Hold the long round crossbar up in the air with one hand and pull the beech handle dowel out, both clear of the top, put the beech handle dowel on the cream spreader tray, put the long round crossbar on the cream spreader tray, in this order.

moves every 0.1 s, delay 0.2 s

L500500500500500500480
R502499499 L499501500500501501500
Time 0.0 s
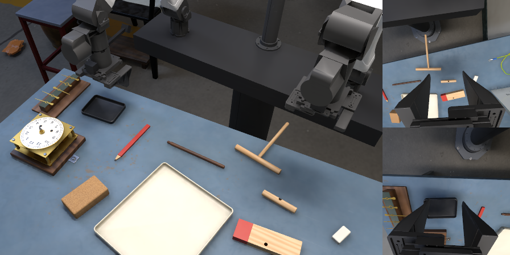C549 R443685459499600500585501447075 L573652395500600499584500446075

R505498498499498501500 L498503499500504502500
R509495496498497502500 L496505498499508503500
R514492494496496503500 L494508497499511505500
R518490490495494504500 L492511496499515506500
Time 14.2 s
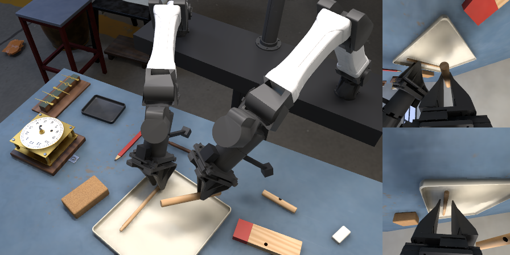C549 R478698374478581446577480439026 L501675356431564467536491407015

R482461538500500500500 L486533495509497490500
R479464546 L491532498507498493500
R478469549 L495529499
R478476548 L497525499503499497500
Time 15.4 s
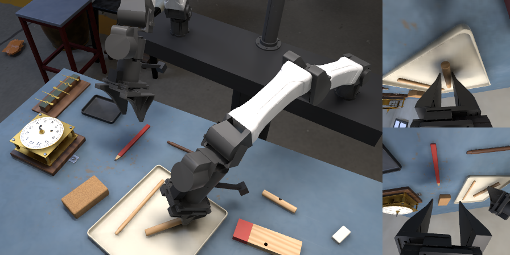C549 R460674410477581447576481438060 L490696353441576474538498407024

R500498499 L505491502
L509479505500500499500
L514467507500500500528
L523460512
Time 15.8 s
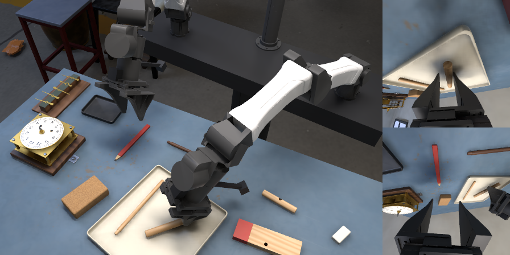C549 R460674411477581447576481438060 L492694353441577475538499408031

L531457516
L535459517
L534465517
L529474516
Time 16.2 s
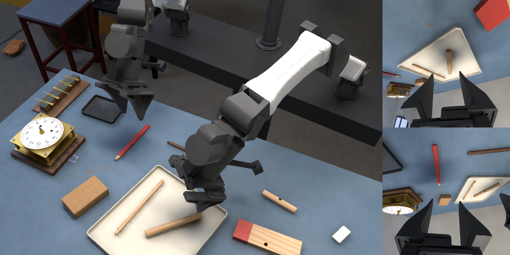C549 R460674411477581447576481438060 L501681358442578475538499408059

L524481513
L518487509
L512490506
L506494504
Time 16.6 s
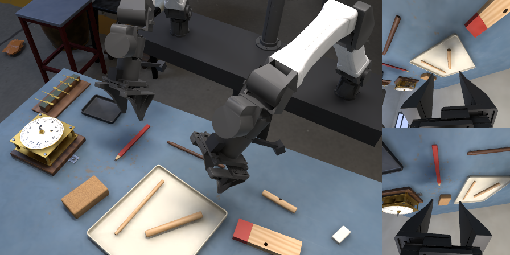C549 R460674411477581447576481438060 L512672364442578475539499408059

L502497501
hold
hold
hold
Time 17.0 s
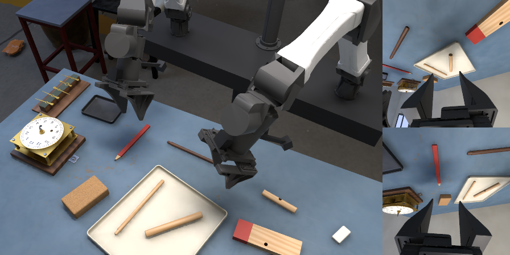C549 R460674411477581447576481438060 L515670365442577475539499408059

hold
hold
hold
hold
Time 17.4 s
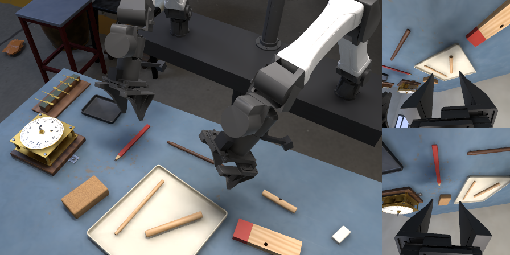C549 R460674411477581447576481438060 L515670365442578475539499408059

hold
hold
hold
hold
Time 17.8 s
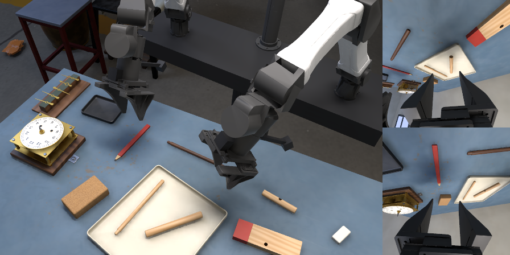C549 R460674411477581447576481438060 L515670365442578475539499408059

done
